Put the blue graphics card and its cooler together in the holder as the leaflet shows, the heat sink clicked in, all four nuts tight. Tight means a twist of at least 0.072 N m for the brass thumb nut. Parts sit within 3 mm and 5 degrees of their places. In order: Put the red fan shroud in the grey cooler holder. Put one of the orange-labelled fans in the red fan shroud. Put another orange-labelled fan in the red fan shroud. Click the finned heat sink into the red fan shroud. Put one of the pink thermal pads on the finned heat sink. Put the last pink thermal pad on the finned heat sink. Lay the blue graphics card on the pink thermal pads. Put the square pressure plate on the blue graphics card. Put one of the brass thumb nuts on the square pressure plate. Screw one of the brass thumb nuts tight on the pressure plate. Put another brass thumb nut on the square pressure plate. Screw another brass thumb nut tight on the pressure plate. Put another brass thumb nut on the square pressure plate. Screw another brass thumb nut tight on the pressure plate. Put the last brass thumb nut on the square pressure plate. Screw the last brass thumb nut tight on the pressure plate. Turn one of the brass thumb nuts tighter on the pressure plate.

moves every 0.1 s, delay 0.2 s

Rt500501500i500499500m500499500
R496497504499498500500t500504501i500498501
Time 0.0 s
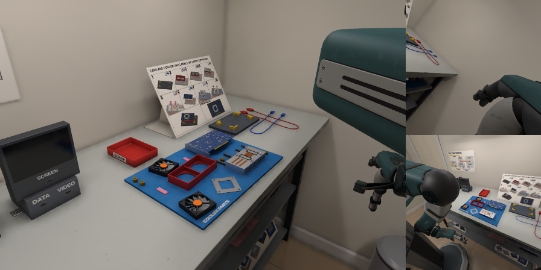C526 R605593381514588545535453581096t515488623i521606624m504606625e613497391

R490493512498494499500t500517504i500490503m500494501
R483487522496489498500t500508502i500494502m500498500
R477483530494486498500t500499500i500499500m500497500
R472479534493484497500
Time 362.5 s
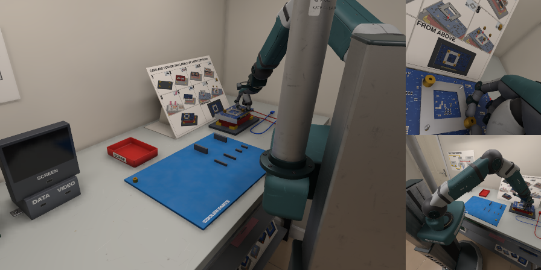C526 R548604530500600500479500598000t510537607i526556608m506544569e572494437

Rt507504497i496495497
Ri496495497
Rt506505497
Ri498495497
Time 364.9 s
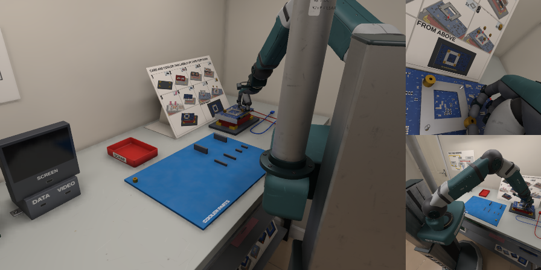C526 R548604530500600500479500598001t515535606i521558609m506544569e572494437

Rt502503499i500497498
R499500500t502500499i500502499
Rt502498500i500505500
Rt501497500
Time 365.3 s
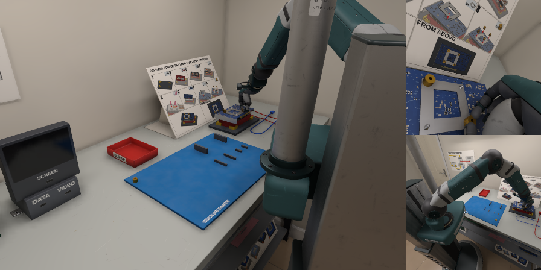C526 R548604530500600500479500598002t518534606i518558608m506544569e572494437

hold
Rt499499500
hold
hold
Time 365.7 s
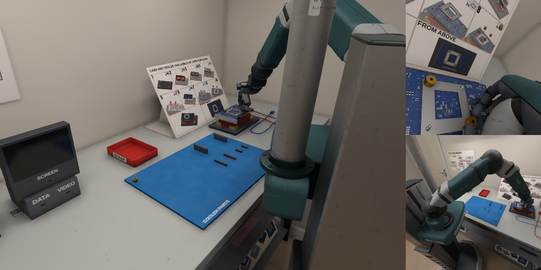C526 R548604530500600500479500598008t519531606i518563608m506544569e572494437

R501500500t500499500i500501499m500499502
Rt499499500i499501499m500499505
hold
R500499500
R500498500
hold
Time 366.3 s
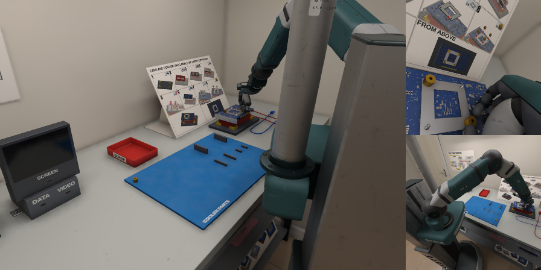C526 R548604530500600500479500598008t518530606i518564608m506543573e572494437

hold
hold
Rt500505500i500495500
hold
hold
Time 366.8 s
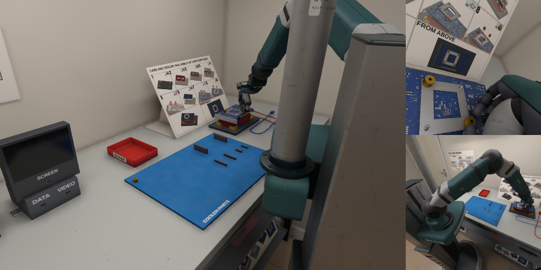C526 R548604530500600500479500598008t517530606i518564608m506543574e572494437

Rt500498500i500495500
R500499500t500497500i500495500
Rt500498499i500499499
Rt500502499i500499498m500500498
Rt501504498i501498497m500500497
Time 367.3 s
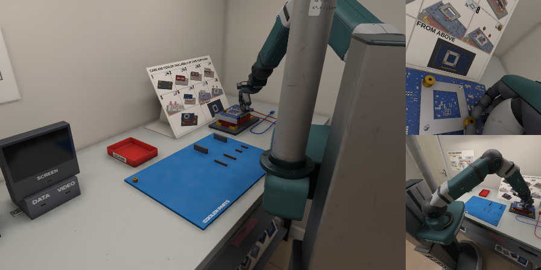C526 R548603530500600500479500598004t517532607i518558608m506543574e572494437

Ri501497498m500500497
Rm500500497
Rt500502500m500500497
Rm500500497
Ri500496499m500500497
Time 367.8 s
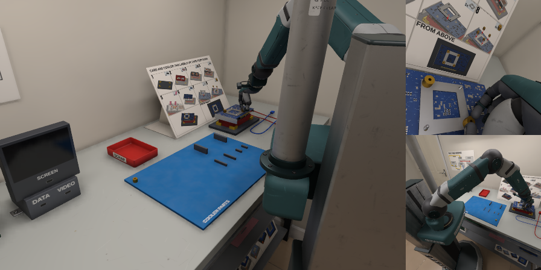C526 R548603530500600500479500598002t518534605i519558607m506543571e572494437

Rm500500497
hold
hold
hold
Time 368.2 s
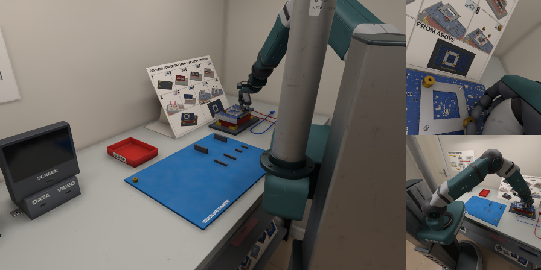C526 R548603530500600500479500598002t518534606i518558608m507544567e572494437

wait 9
Rt500503499i500498499m500500501
Rt500499500i500504500m500500502
Rt500498500i501505500m500500503
Rt497498500i504504500m500500503
Rt493499500i507500500m500500503
Rt490501500i508497500
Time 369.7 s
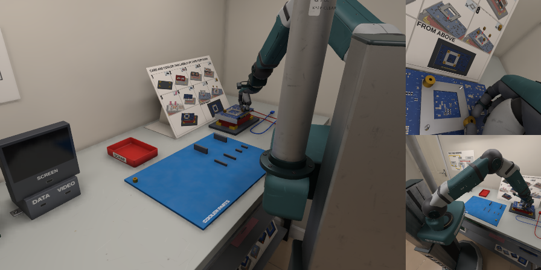C526 R548603530500600500479500598005t517533606i519562608m507543568e572494437

Rt492502500i506496500m500500502
Rt497504500i502495500
Rt503506499i498493499
Rt505508499i496492498m500500501
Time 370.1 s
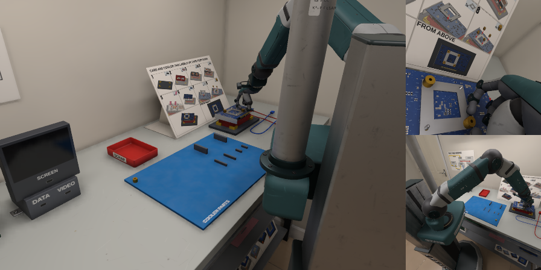C526 R548603530500600500479500598003t507534606i528559608m507543571e572494437

Rt505505499
Ri496496498m500500501
Rt505503498i496496497
Rt506503498i496496497
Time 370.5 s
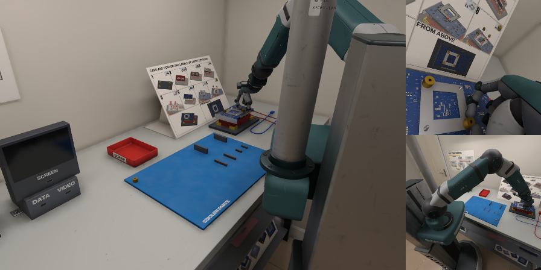C526 R548603530500600500479500598000t510538606i526555608m507543572e572494437

Rt506503498i496496497
Rt506504497
Rt506504497i496495497m500500501
Rt506505497i498495497
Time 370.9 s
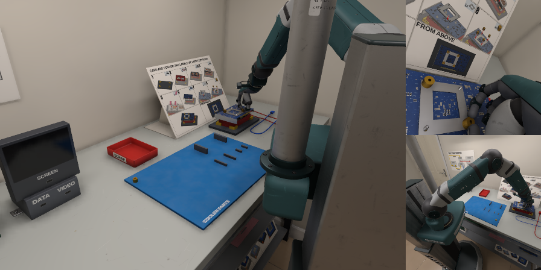C526 R548603530500600500479500598000t513536606i522557609m506543573e572494437

R500501499
Rt503499499i500501499
Rt502498499i499504499
Rt502497500i499505500
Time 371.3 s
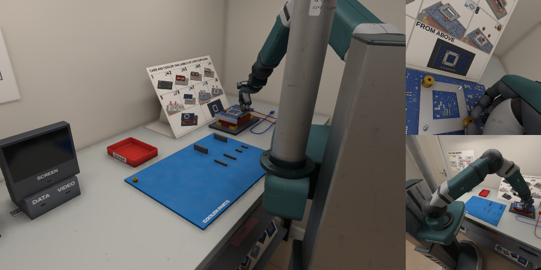C526 R548603530500600500479500598001t517535606i518558608m507543573e572494437

Rt498498500i501503500
Rt494500500i506500500
Rt490501500i509497500
Rt490502501i509496500
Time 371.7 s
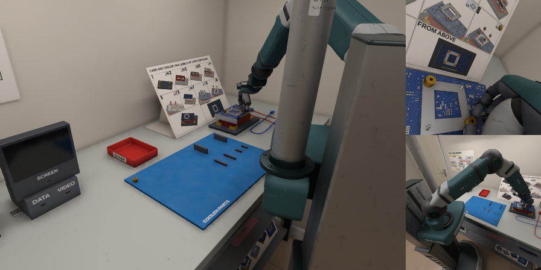C526 R548603530500600500479500598006t518532606i519562608m507543573e572494437

Rt494503500i504495499
Rt500505500i499494499
Rt505507498i496493498
Rt506506499i496494498
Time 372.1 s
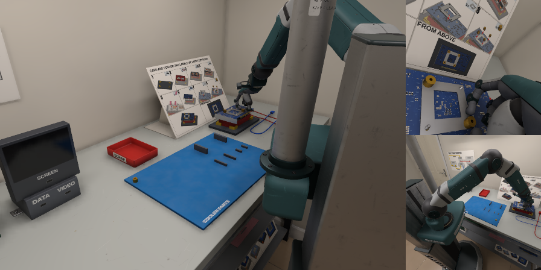C526 R548603530500600500479500598001t507534606i528558608m507543573e572494437

R501500500
Rt505504498
Rt505504498i496495497
Rt506504498
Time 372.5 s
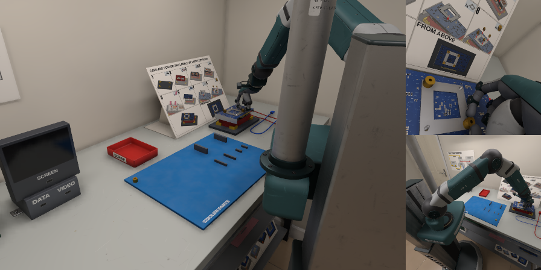C526 R548603530500600500479500598000t510537607i526556608m507543573e572494437

Rt506504497i495496497
Rt506504497i496495497
Rt505505497
Rt504505497i498495497
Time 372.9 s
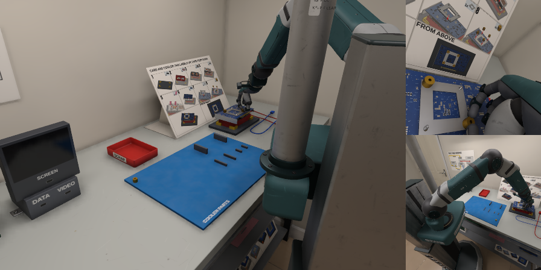C526 R548603530500600500479500598000t515535607i522558609m507543573e572494437

Rt502499500i499500499
Ri499502499
R499500500t501497499i499505499
Rt500497500i500504500
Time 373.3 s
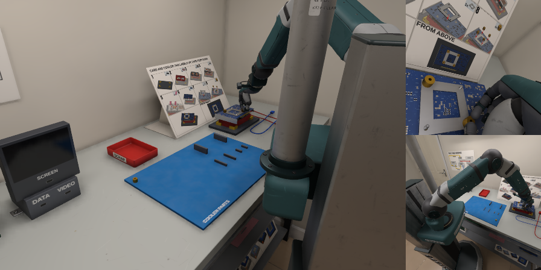C526 R548603530500600500479500598001t518535606i518558608m507543573e572494437

Rt496498500i504502500
R500500500t491500500i508499500
Rt489502500i509496500
Rt492503500i506495500
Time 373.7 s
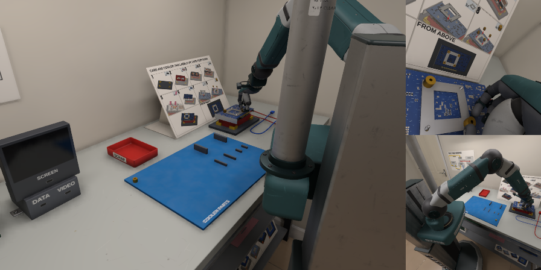C526 R548603530500600500479500598006t516532606i520562608m507543573e572494437

Rt498505500i501494499
Rt503507499i497493498
R501500500t506507499i496493498
Rt505504499
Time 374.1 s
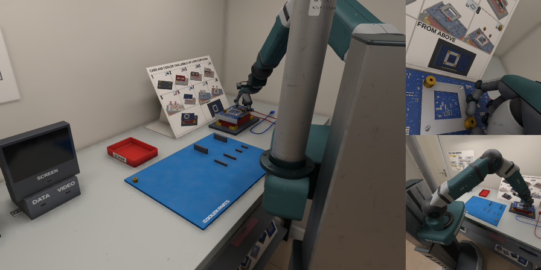C526 R548603530500600500479500598000t508536606i527556607m507543573e572494437

Ri497496498
R501501500t505503498i496496497
Rt506503497i496496497
Rt506504497i496496497
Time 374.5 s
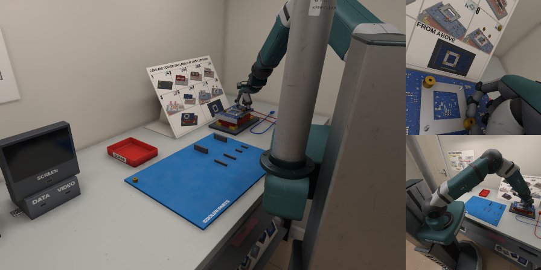C526 R548603530500600500479500598000t510537607i526556608m507543573e572494437

Rt506504497i496496497
Rt505505497i496495497
Rt506505497i498495497
hold
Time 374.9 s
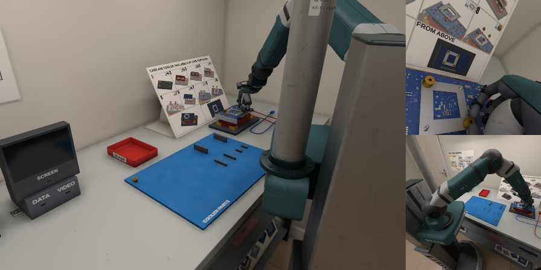C526 R548603530500600500479500598000t515535606i521558608m507543573e572494437

Rt503499500i500501500
Rt501498500i499504500
R499501500t501497500
R499500500t497498500i502503500
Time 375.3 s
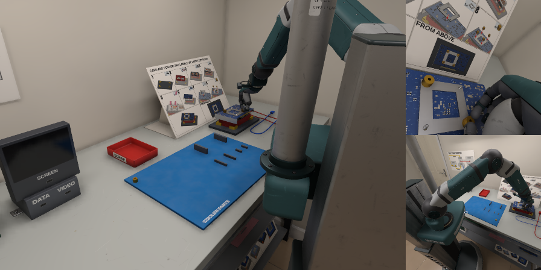C526 R549603530500600500479500598002t518534606i519558608m507543573e572494437

Rt493500500i507500500
R500499500t489502500i509498500
Rt491502500i508496500
Rt496503500i503495499
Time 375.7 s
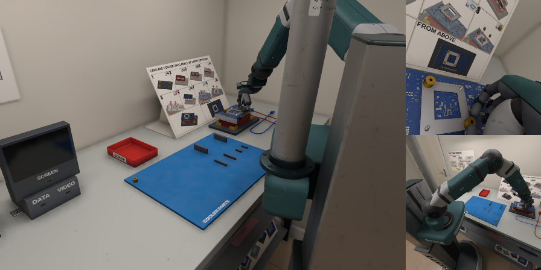C526 R548603530500600500479500598005t514532606i523562608m507543573e572494437

R501500500t502505499i499493498
Rt505507499i496492498
Rt505506499i496494498
Rt504504499
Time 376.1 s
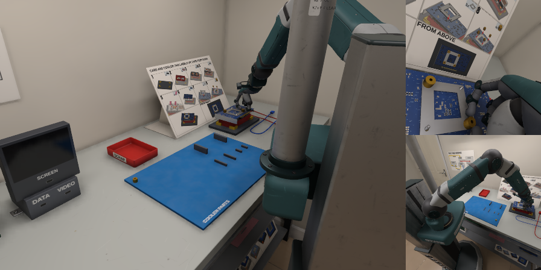C526 R548603530500600500479500598000t509536606i527555607m507543573e572494437

Rt505504498i496496497
Rt506503498i496496497
Ri495496497
Rt506504497i496496497
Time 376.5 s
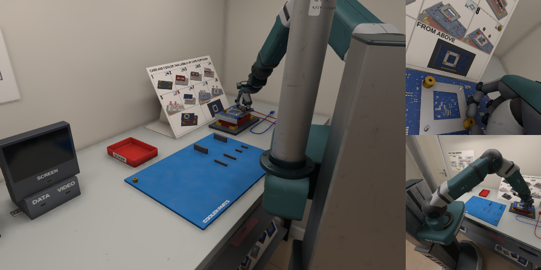C526 R548603530500600500479500598000t510536607i525556608m507543573e572494437

Rt506505497i496495497
Rt506505497i498495497
hold
Rt503499500i500500499
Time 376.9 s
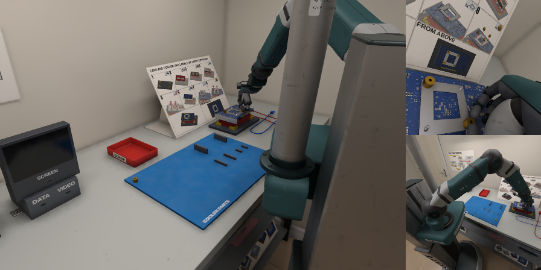C526 R548603530500600500479500598001t515535606i519558608m507543573e572494437

Rt502498499i500503499
Rt502497500i500505500
Rt499498500i501504500
Rt494499500i504501500
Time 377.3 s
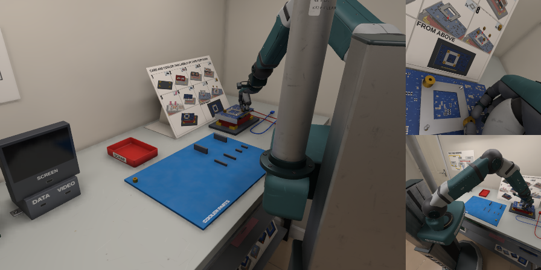C526 R548603530500600500479500598003t519534606i519560608m507543573e572494437

R500499500t490501500i508498500
Rt490502500i509496500
Rt494503500i506495500
Rt499505500i500494499
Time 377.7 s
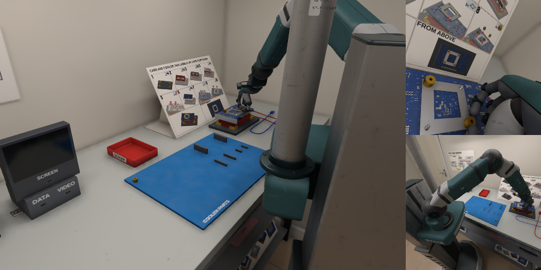C526 R548603530500600500479500598005t512533606i524561608m507543573e572494437

Rt503507499i496493498
R501500500t505507499i495493498
Rt505504499
Ri496495497
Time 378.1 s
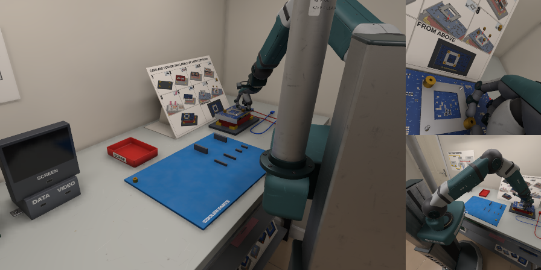C526 R548603530500600500479500598000t509537606i526555608m507543573e572494437

Rt506503498i496496497
Rt506503497
Rt507504497i497495496
Rt507504497i497495497
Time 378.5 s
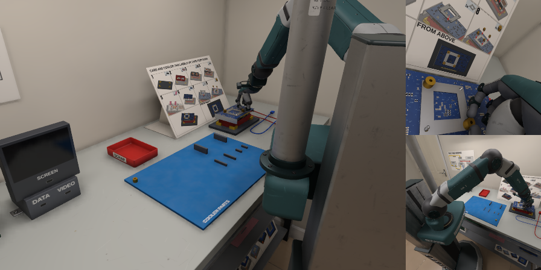C526 R548603530500600500479500598000t511536607i524557609m507543573e572493437

Ri497495497
Rt506505497
hold
Rt504499500i499502499
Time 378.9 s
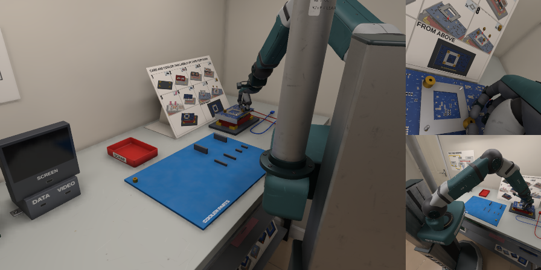C526 R548603530500600500479500598001t515535606i520558609m507543573e572494437

R499501500t503497500i499504499
Rt501497500i499504499
Rt497498500i503503500
Rt492500500i507500500
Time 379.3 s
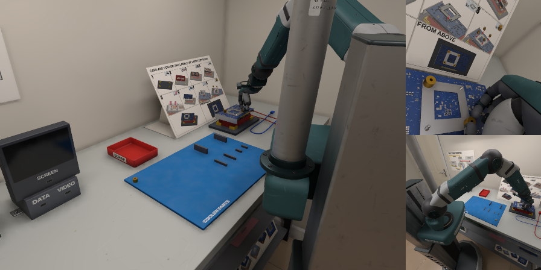C526 R548603530500600500479500598004t519533606i518560608m507543573e572494437

R501499500t489502500i509497500
Ri507496500
Rt497504500i503495499
Rt503506499i498493498
